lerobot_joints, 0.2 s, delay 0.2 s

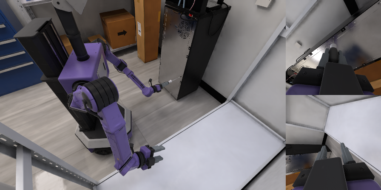R joints 145 25 -45 123 -100 76 57, 440 -445 582, 81 31 -50, -21 -64 -74, 47. L joints 25 25 115 71 -87 88 132, 602 244 394, 89 46 0, -34 66 -67, 29. Torso joints 386. Base. Camera 354 -671 1312, 2 65 -76, 100 -6 -3
{"right_j1.pos": 145.2, "right_j2.pos": 24.9, "right_j3.pos": -44.8, "right_j4.pos": 123.3, "right_j5.pos": -99.8, "right_j6.pos": 75.8, "right_j7.pos": 57.0, "right_grip.pos": 50, "left_j1.pos": 24.9, "left_j2.pos": 24.7, "left_j3.pos": 115.1, "left_j4.pos": 70.8, "left_j5.pos": -86.7, "left_j6.pos": 88.0, "left_j7.pos": 132.3, "left_grip.pos": 31, "t1.pos": 385.9, "forward.pos": 0.0, "left.pos": 0.0, "turn_left.pos": 0.0}

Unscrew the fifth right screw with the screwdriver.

{"right_j1.pos": 145.1, "right_j2.pos": 25.0, "right_j3.pos": -44.7, "right_j4.pos": 123.3, "right_j5.pos": -99.8, "right_j6.pos": 75.8, "right_j7.pos": 56.9, "right_grip.pos": 50, "left_j1.pos": 24.1, "left_j2.pos": 24.7, "left_j3.pos": 116.1, "left_j4.pos": 71.5, "left_j5.pos": -87.5, "left_j6.pos": 87.8, "left_j7.pos": 151.3, "left_grip.pos": 21, "t1.pos": 386.7, "forward.pos": 0.0, "left.pos": 0.1, "turn_left.pos": 0.0}
